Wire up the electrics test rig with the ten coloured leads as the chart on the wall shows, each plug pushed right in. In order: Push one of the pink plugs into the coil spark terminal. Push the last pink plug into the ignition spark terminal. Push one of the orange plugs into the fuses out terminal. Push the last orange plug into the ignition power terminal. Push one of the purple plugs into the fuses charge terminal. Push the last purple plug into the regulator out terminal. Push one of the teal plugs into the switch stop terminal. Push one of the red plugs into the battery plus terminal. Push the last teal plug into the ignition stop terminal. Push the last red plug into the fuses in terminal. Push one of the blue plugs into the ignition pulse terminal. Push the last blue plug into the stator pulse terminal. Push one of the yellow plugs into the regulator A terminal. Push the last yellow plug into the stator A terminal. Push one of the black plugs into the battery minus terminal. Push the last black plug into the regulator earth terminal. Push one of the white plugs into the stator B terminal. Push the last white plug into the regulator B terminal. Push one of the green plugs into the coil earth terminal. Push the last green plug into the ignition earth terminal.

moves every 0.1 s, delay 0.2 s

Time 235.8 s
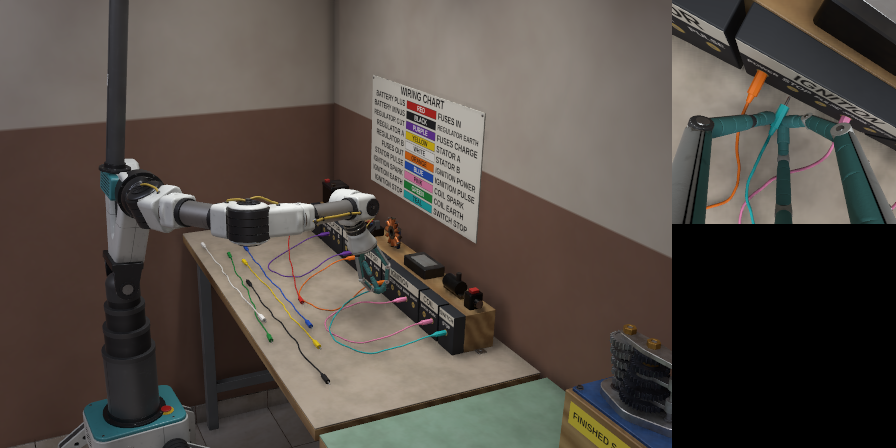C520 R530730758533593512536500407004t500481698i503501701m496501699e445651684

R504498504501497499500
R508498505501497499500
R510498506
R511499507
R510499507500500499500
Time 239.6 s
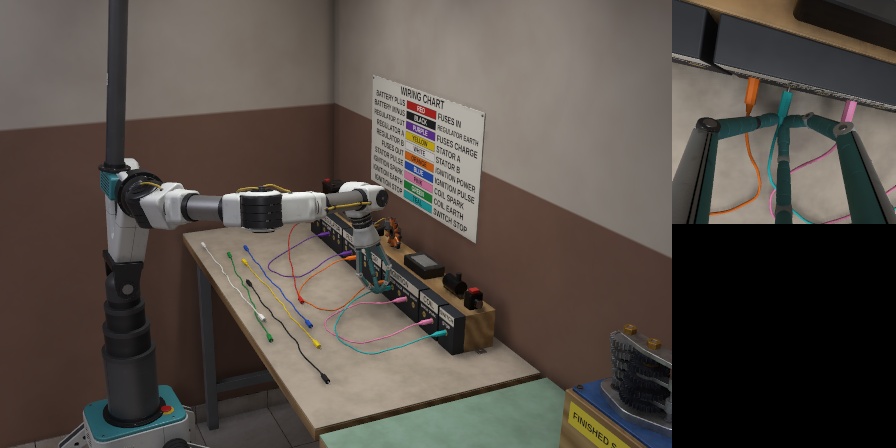C520 R529731759523597499511497401002t500486699i504502700m496502699e452647695

R512496507t500514495i481489490m520489490
R514496508t500515494i480487489m523487489
R514497508i480486489m524486488
R507498503
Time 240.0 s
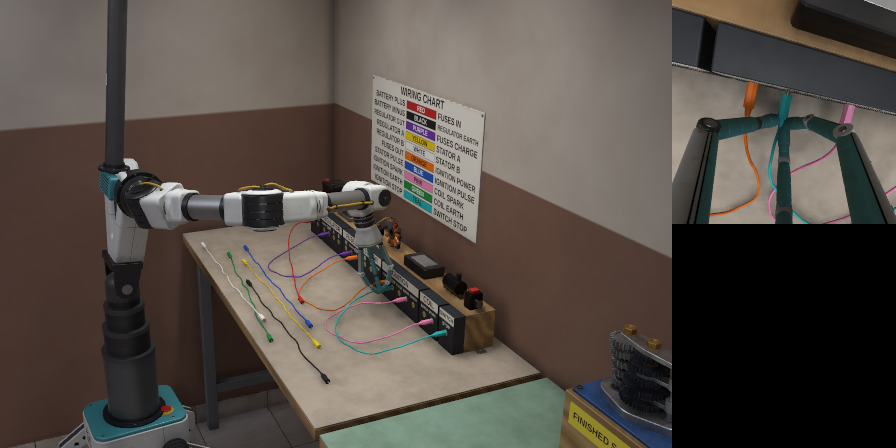C520 R530731760522598499511496401002t500488698i502504700m494504700e453647696

R497499498
R495498497
Ri480486489
hold
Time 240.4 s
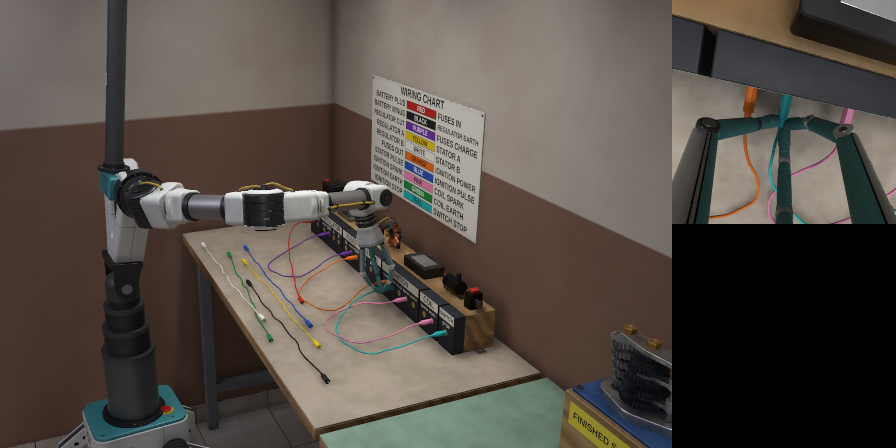C520 R531731760523597499511497401001t500489698i502503700m495504700e454647697

hold
hold
hold
hold
R498498499
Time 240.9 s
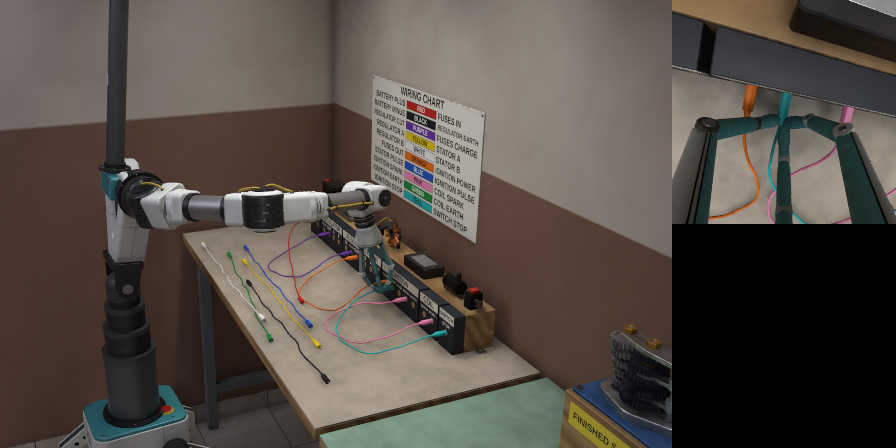C520 R531731760523597500511497401001t500488698i503502700m495502700e453647696

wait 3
Rt500495499i504502500m497502500
Rt500497499
Rt500497499
Rt500495499i501501500m498501500
Rt500493500
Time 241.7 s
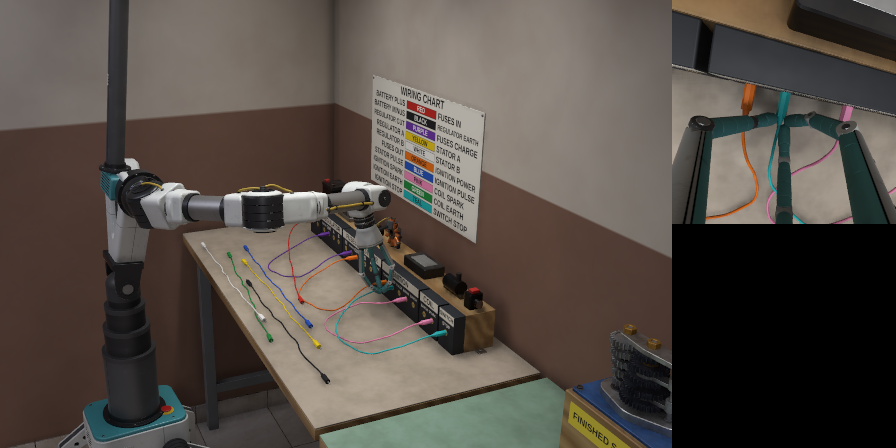C520 R531731760523597499511497401007t500484697i507503700m494504700e453647695

Rt500492502
hold
Rt500497502
hold
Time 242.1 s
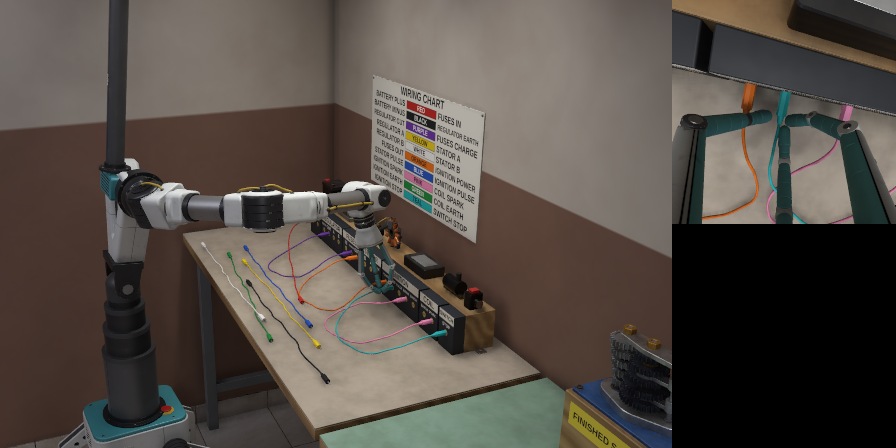C520 R531731760523597499511497401014t500476698i507504700m493504700e453647695

hold
hold
hold
R499499501
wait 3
R492487498500502499500
R483475496500505498500
R466466496500516495500
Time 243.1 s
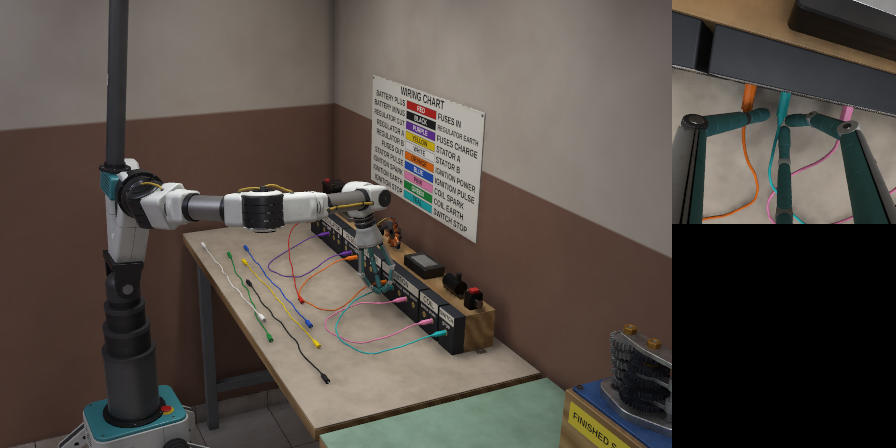C520 R531731760523597499511497401016t500474699i507504700m493505700e453647696

R450466498500528493500
R438476507500538493500e490487490
R432488515500543495500
R429498522499545497500
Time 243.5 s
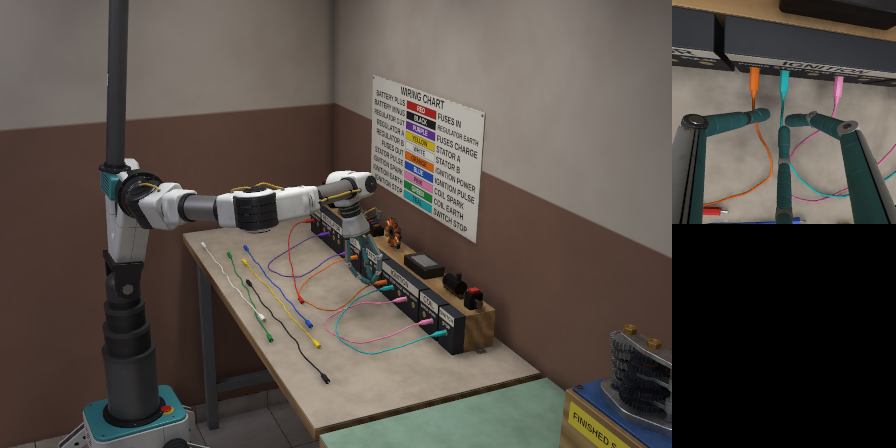C520 R521721758528596495492497400016t500474699i507504700m493504700e449645690

R428503525499546498500
R428506526499546498500
R428508526499546497500
R430511526499546497500e519492539
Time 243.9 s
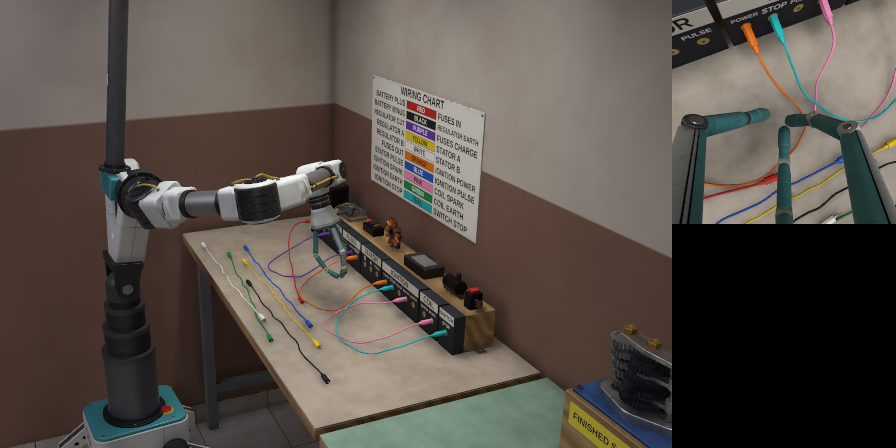C520 R498721764526595481446498416016t500474699i507504700m493504700e450641693

R433515525499544498500e518493540
R443515521499538499500e515497534
R455513516499530499500
R472509510499519500500
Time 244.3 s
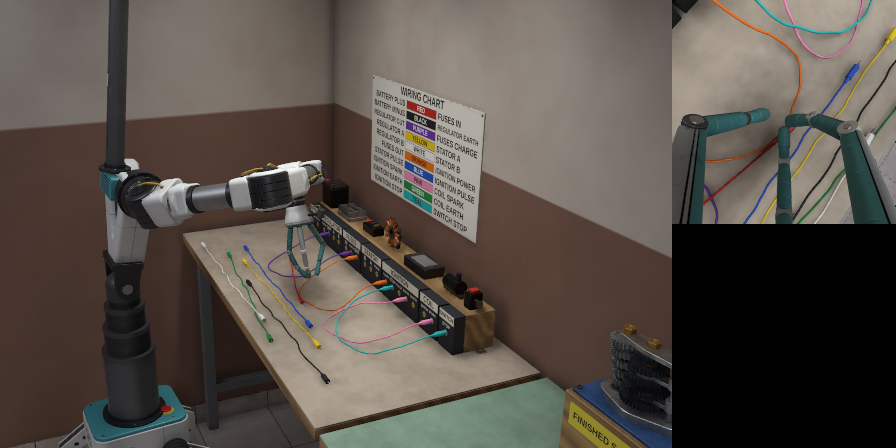C520 R476725772517594469412500452016t500474699i507504700m493504700e456637706

R485504505
R494501502500504500500
hold
hold
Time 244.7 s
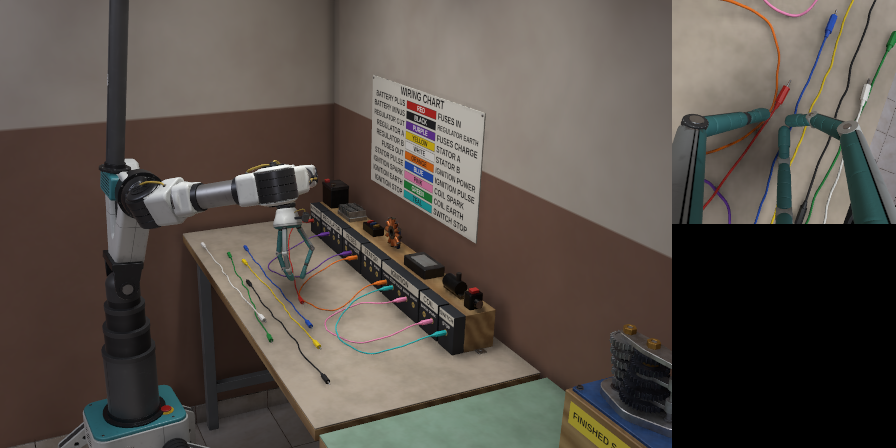C520 R466728775510593465404500472016t500474699i507504700m493504700e460637714

hold
R503504488505500501500
R508510475509500503500
R512518459514500504500
R514522450517500505500
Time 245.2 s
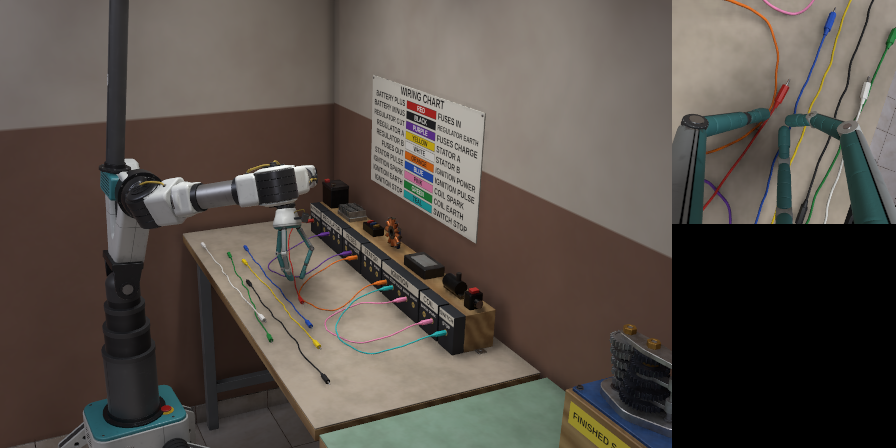C520 R466728774510593466404500472016t500474699i507504700m493504700e459638713

R513525454516500504500
R510525465513500503500
R504521484
R500516501
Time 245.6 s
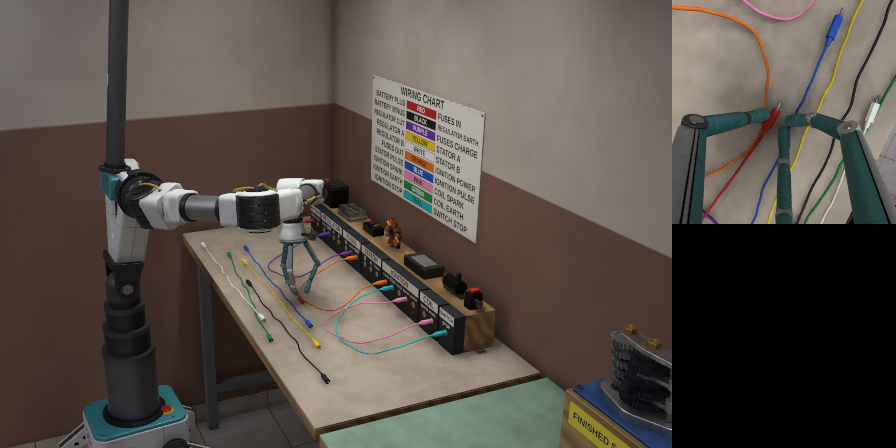C520 R471735761505598482404500473016t500474699i507504700m493504700e449648689

R496508513
R495503520500500500500e511493513
R494500523m497500501e512493516
R494500523499500500500m495501502e514493520
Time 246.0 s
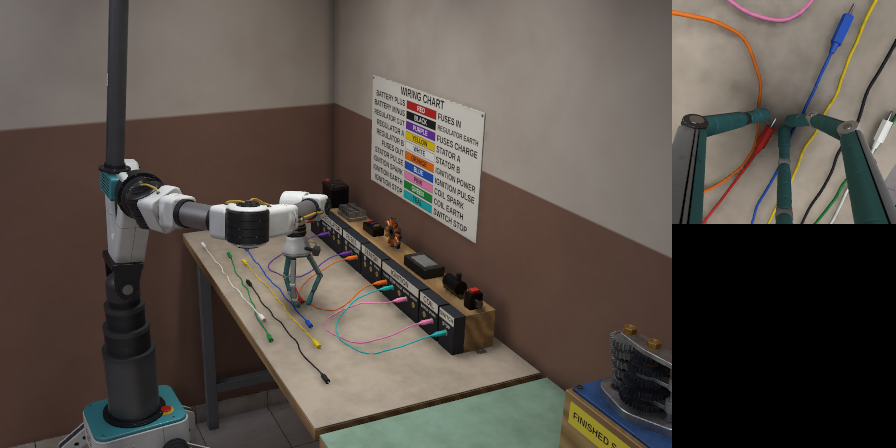C520 R472741759503599488404500472015t500474699i507504700m495504699e445652684

R495500518495500499500t500499501m493501503e516494523
R496501513491500497500t500498501m491502503e518491528
R497502509488500496500m490503503
R497502507486500496500m489503503
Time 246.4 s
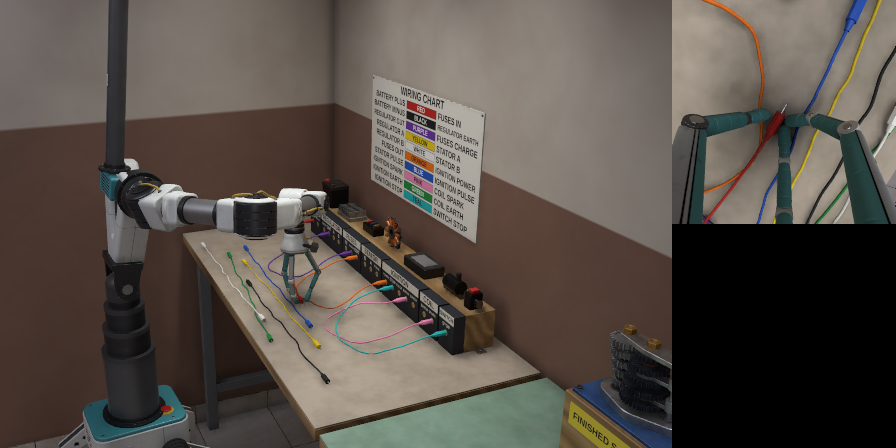C520 R470741765504599487404500472015t500474699i507504700m494504699e450649690

R498503505486500496500
R498503504487500497500
R498503502491500497500
hold
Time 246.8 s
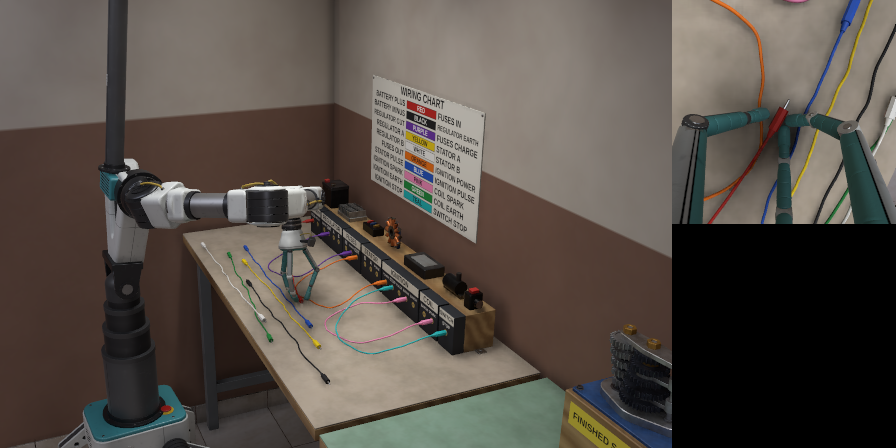C520 R470741767508596474404500472015t500473700i507504700m494504699e456646702

hold
hold
Rt500501499m497501502
Rt500502499
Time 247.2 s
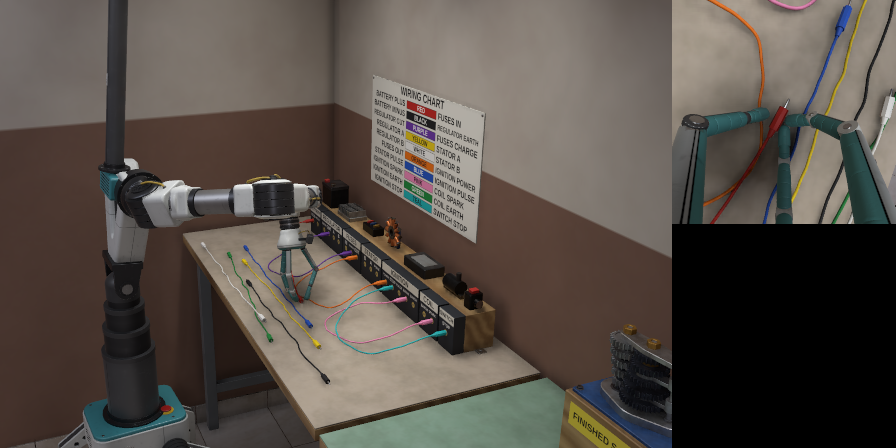C520 R470741767510594467404501472015t500473700i507504700m494504698e459644707

R499502501
R498502503t500499500m495501503
Rt500499500m493501503
R498501503t500498501m491501503
Rm488502504
Rt500497502m487501503
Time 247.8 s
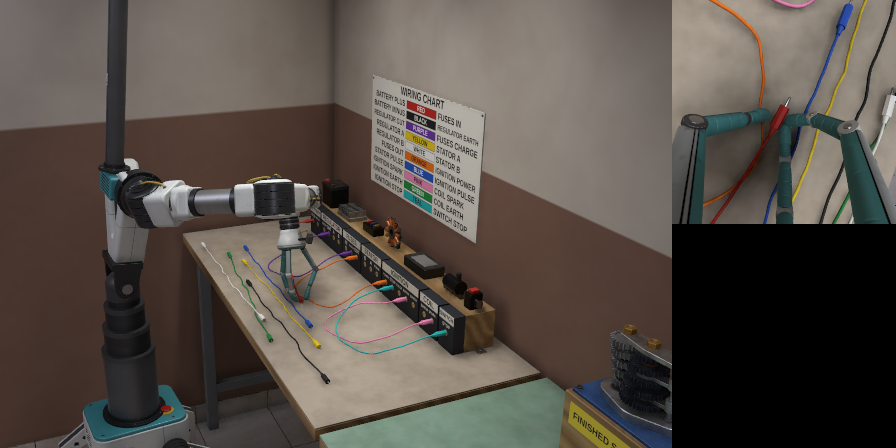C520 R470741768510594466404501472013t500474699i508504700m497503698e459644708

hold
R499499500500500500500t500497501m487501503
Rm489502503
Rt500500499m499502501
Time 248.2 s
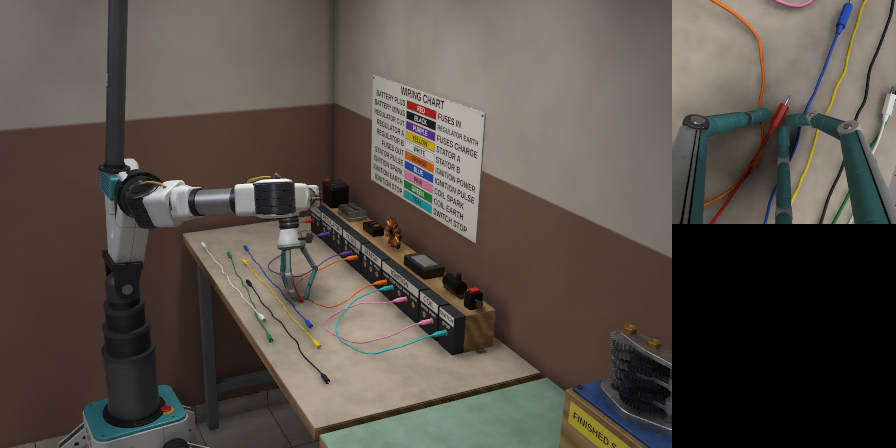C520 R469741768510594466404501472015t500474700i508504700m494502698e459644709

Rm499504502
Rm500505502
Rm500505502
Rm498505502
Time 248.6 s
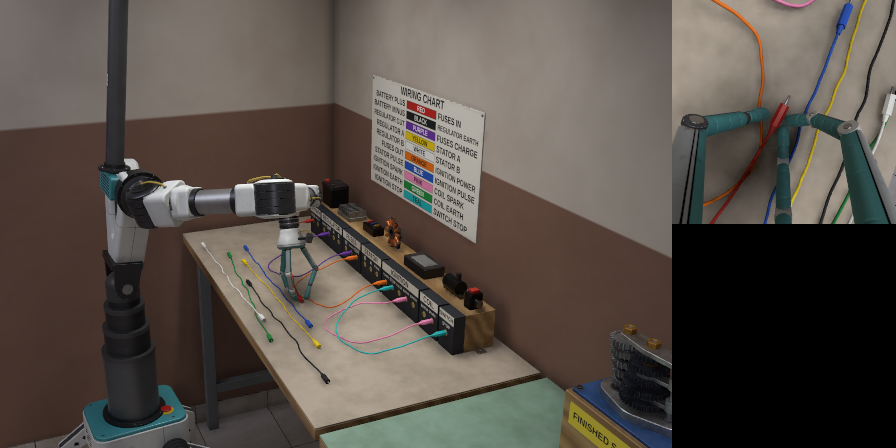C520 R470741768510594467404501472016t500473699i508504700m494503698e459644709

Rm496504502
Rt500504500i495497499m502496500
hold
Rt500504500i495498500
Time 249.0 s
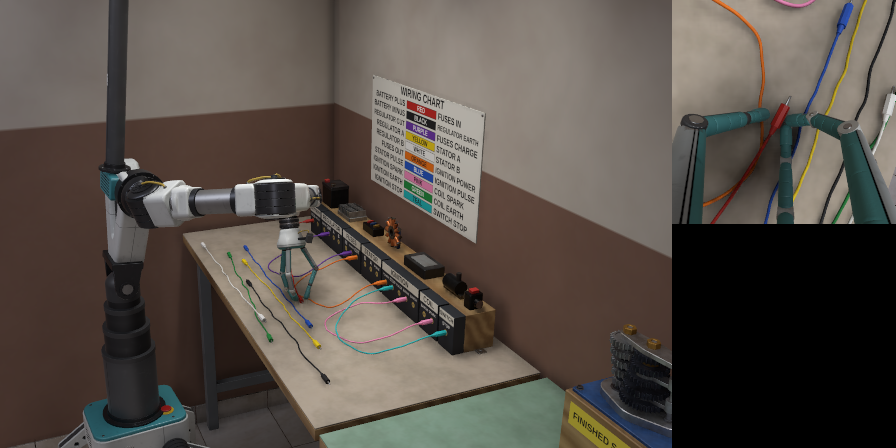C520 R470741768510594467404501472015t500473699i508504700m496506699e459644709

Rt500504500i495498500m503497500
Rt500504500i494498499
Rt500499500i497500499m504497500
Rt500499500m505497500
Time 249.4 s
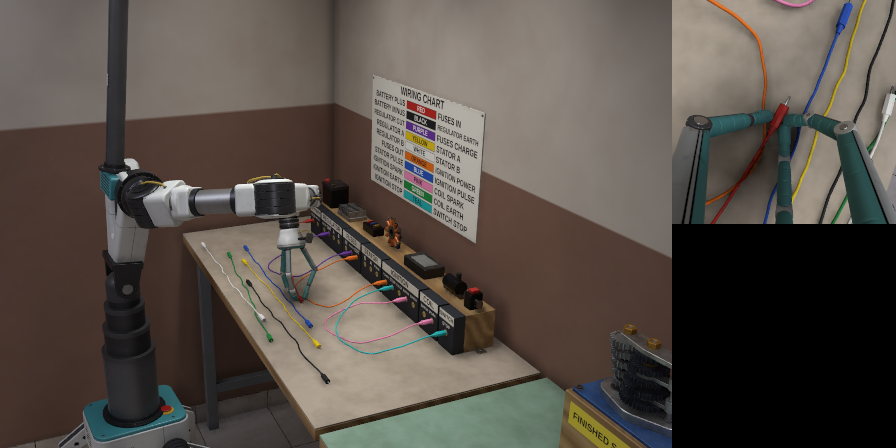C520 R469741768510594466404501472009t500478699i506502701m496503699e459644709

Rt500502500i495499498m502498499
R499494500t500513496i482492492m513492493
R499484500t500522492i471486485m524486486
R499479501t500527490i464482480m532482481
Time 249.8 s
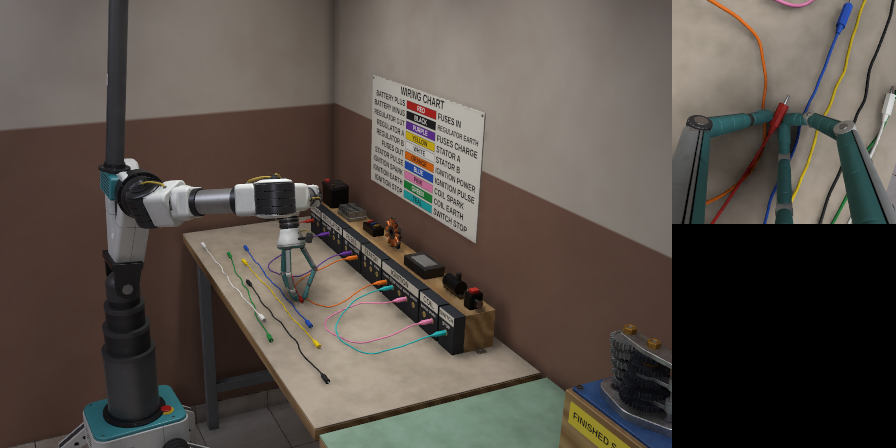C520 R469741768510594466404501472008t500478700i507501701m498502700e459644709

R499483501t500518494i473487486m523486487
Rt500516495i474487487m522486488
hold
hold
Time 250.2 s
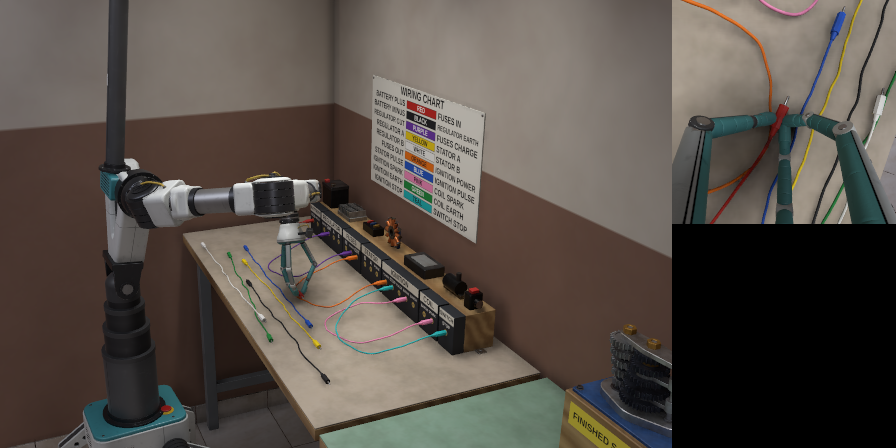C520 R470736768510594466404501472004t500483698i505501700m498502699e458643708

R499489504500495500500
R500480509500489500500
R502477517500480500500
R504480523500472500500
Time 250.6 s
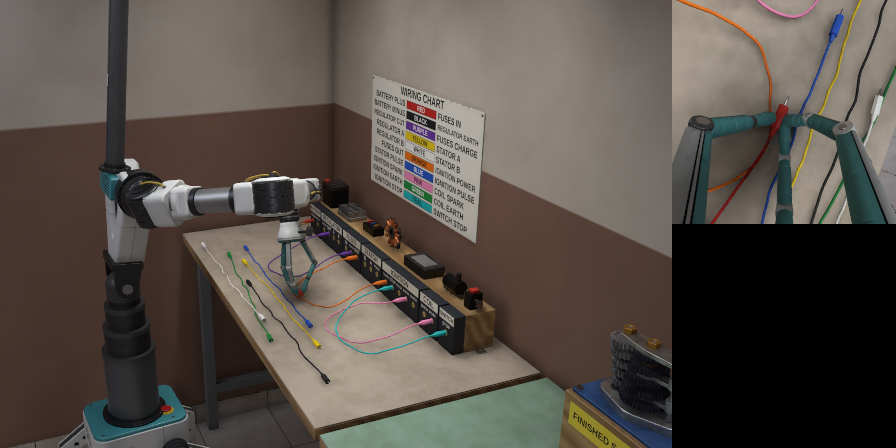C520 R470736768511594466404501471004t500482698i505501700m498502699e458642708

R506484528500465500500e501488511
R507486530500462500500
R508487530500462499500
R508487530500462499500
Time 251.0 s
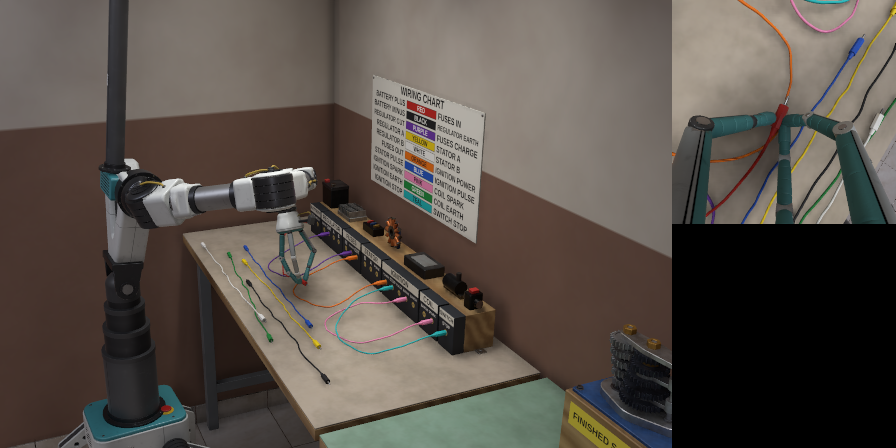C520 R472729775519594471415500447004t500482698i505501700m498502699e459639710

R509488532500462499500
R510489536500461500500
R513490543500461500500e503497512
R515493550500461500500e505497516
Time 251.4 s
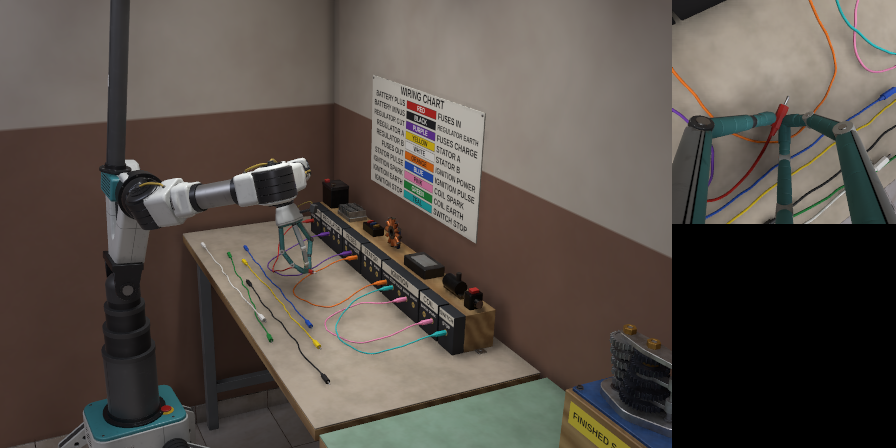C520 R475725785530594481445501417004t500482698i505501700m498502699e459636713

R518495559500462499500e507496527
R520498566500463499500
R522500571500464499500
R523501572501466499500
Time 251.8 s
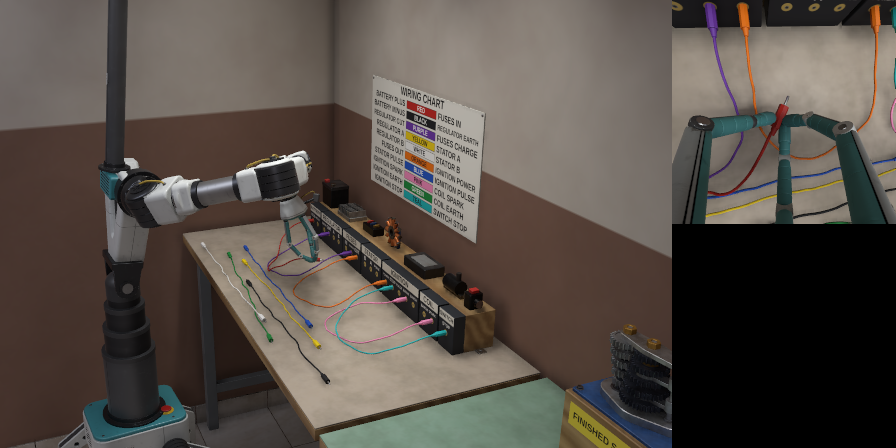C520 R481723801535594495485500401004t500482698i505501700m498502699e460634719

R524505565501470499500t500519494i471485485m525484486
R525512555501476499500t500521492i468484482m528483483
R525517539501484499500t500524491i465482480m531481481
R522519524
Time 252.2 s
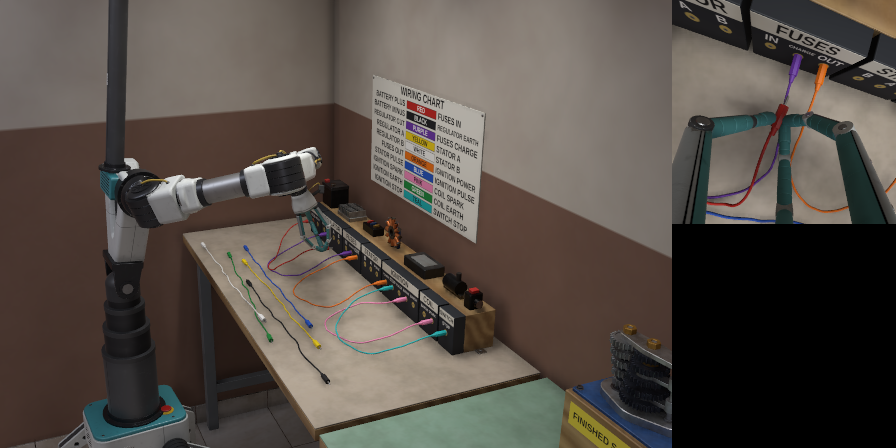C520 R489724824535593508523500403004t500482698i505501700m498502699e464636732

R515514511t500523492
Rt500516495i473487486m523486487
Rt500515495i474487487m522486488
R499500500500500500500
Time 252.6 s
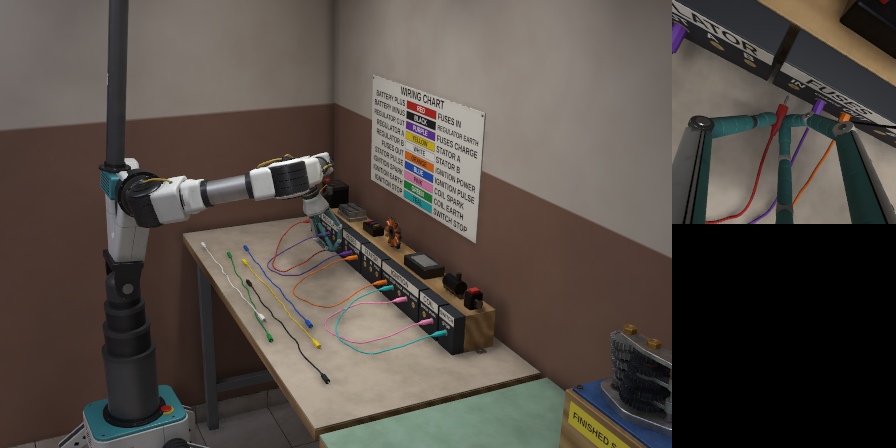C520 R496730835534593513536500407004t500483698i505501700m498502699e466641739

hold
hold
hold
R499498502500502500500t500519494i471485484m526484485
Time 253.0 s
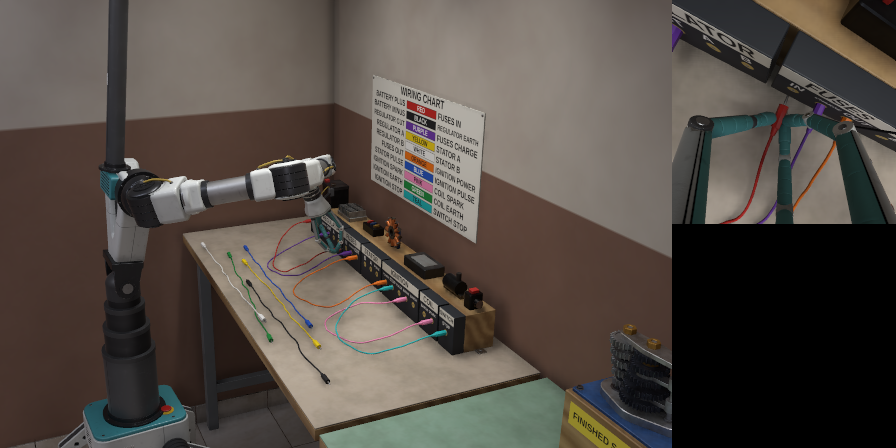C520 R497731835534593513536500407004t500483698i505501700m498502699e466641739

R500498503500504500500i470485484
R501497504500505500500
R502498504499506500500t500519494
R506498504
R509498505
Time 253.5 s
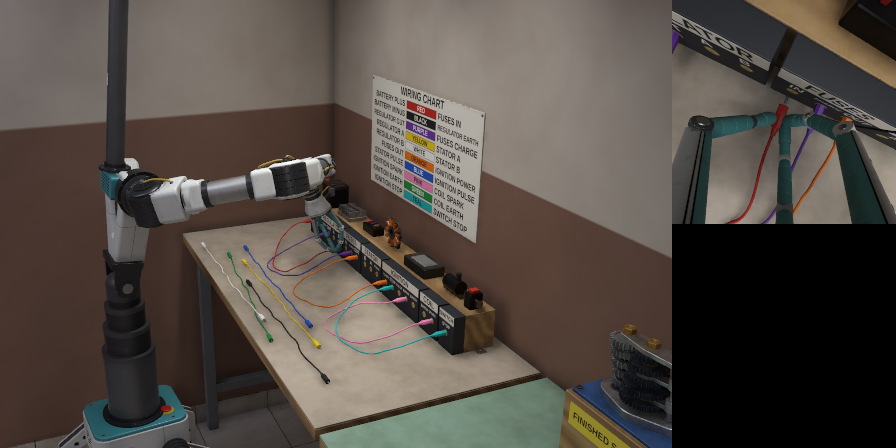C520 R497730836534593512533500406004t500483698i505501700m498502699e466641741

R511499506500501500500
R511499505501501499500e500500504
R506501503502500495500t500521493i468483482m529482483e500499500
R501503501503500492500t500524491i465481479m533481480e499496497
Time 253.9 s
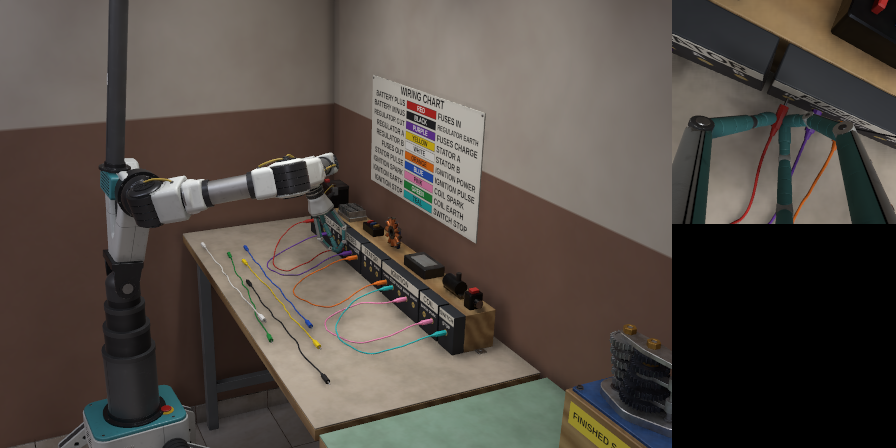C520 R500730837534594510530499405004t500483698i505501700m498502699e466642743

R498503499503500492500t500527489i462479476m537479477
Rt500528489i461478475m538478476
hold
hold
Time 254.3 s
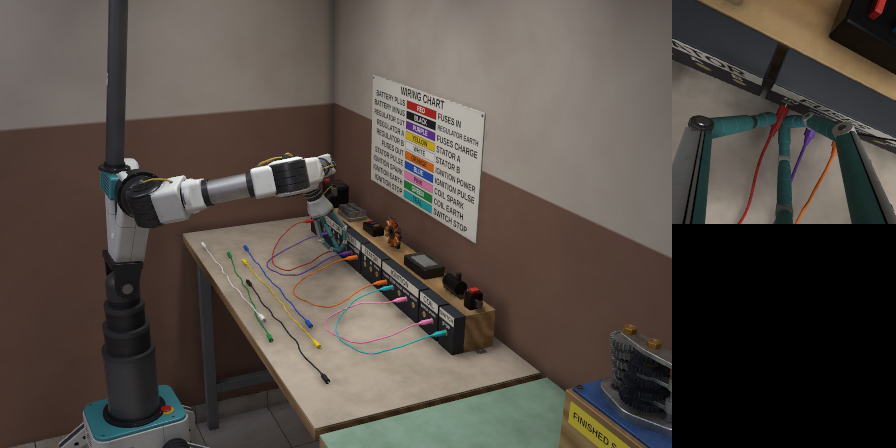C520 R501731837539591512530500405003t500484697i504501700m497502699e466640743

hold
hold
Rt500497499i490495494m508495495
Rt500489500i504503500m495502500
Rt500490500
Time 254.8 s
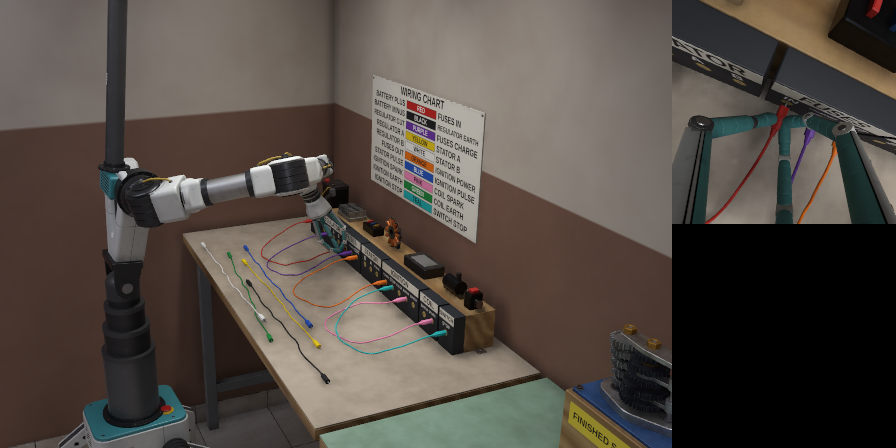C520 R501731837541590513530501404003t500484697i504501700m497502699e466640743

Rt500489501
Rt500498501
Rt500503501
Rt500505500
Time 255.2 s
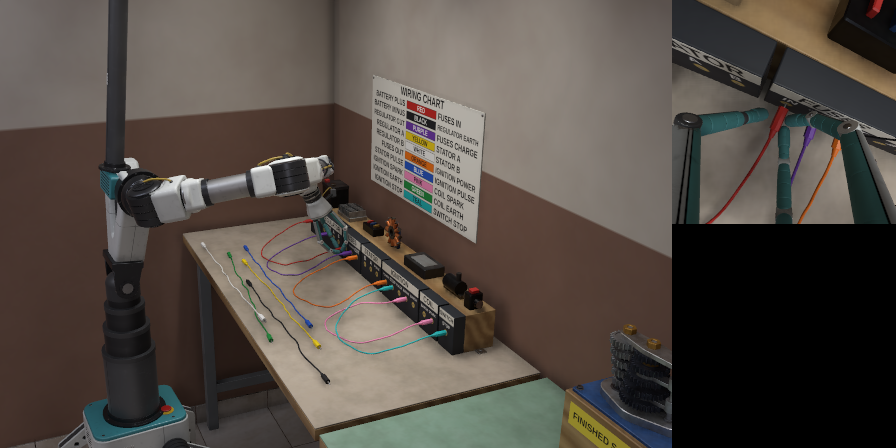C520 R501731837541590513529501404018t500470697i507504700m493504699e466640743

Rt500503500
hold
Rt500500501
Rt500499501
Rt500499501
Rt500499501
hold
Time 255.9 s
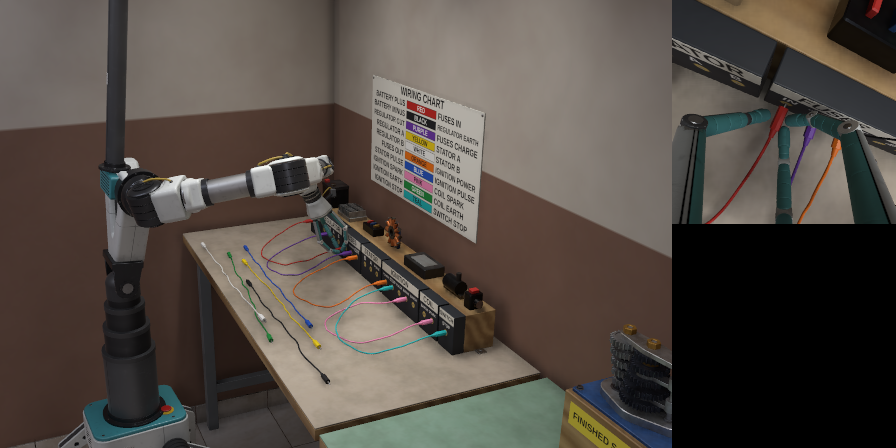C520 R501731837541590513529500404016t500474699i508504700m492504699e466640743

hold
hold
R499499500
R499499500499500500500
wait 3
R495499500498506505500t500505500i495498500m504498500
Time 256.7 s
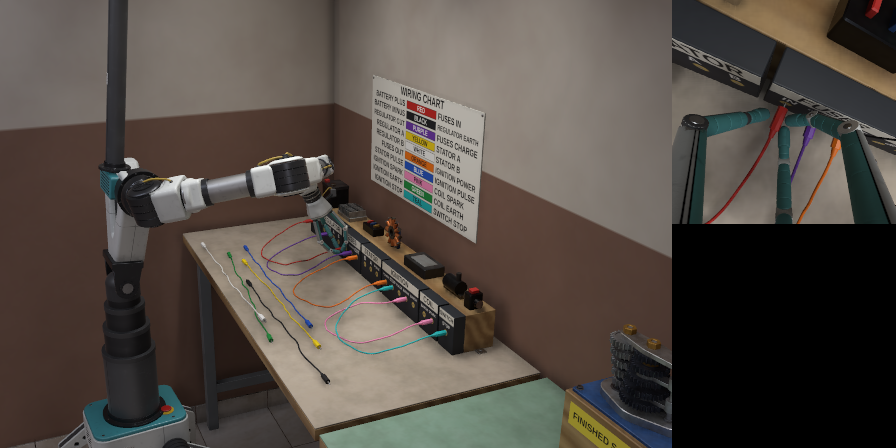C520 R501731837541590513529500404016t500474700i508504700m492504699e466640743

R491498501495511510500
R488498501494516515500t500505500i495498500m504498500
R487498502494516516500t500505500m504498500
R490498501496512512500t500505500i498499499
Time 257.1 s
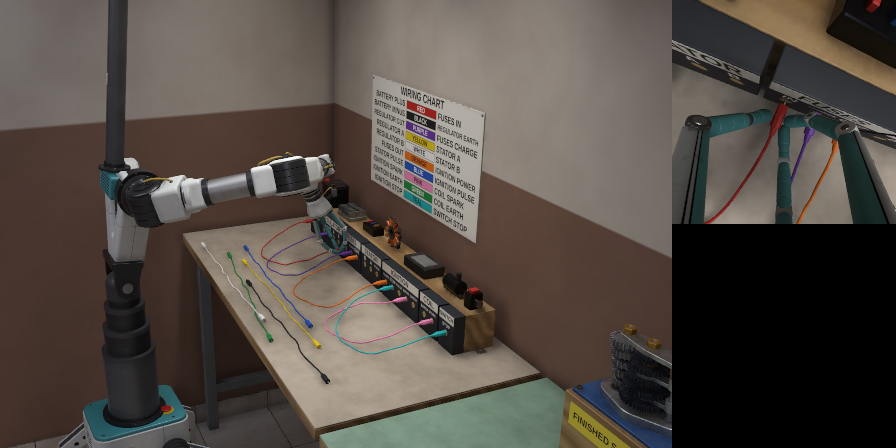C520 R500731837537592509525499403010t500478700i505503700m494503700e466640745

Rt500501500i497498499m502499499
Rt500506498i489494495m510494496
Rt500510497i482490493m516491493
Rt500501500i497500499m504499499
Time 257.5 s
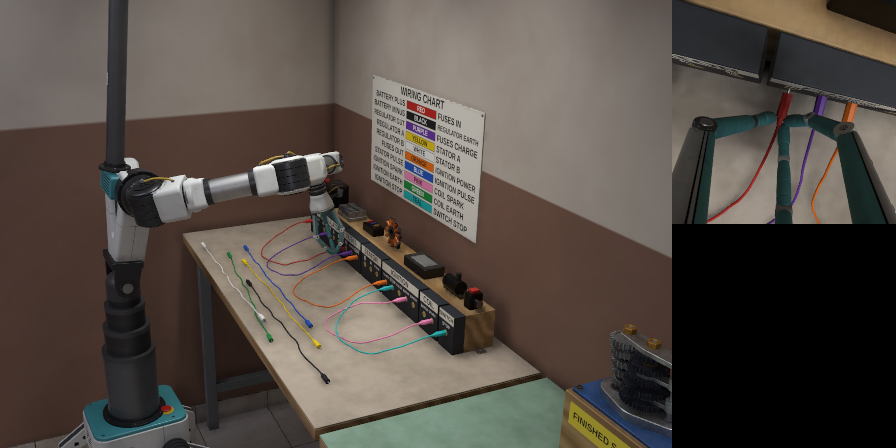C520 R496732836524597499511497401006t500482700i506503701m495502700e466642751

Rt500502499i493498497m507498497
Rt500509497i485493493m515493493
Rt500515495i477488489m522489489
R500497499t500515495i476488489m523488489
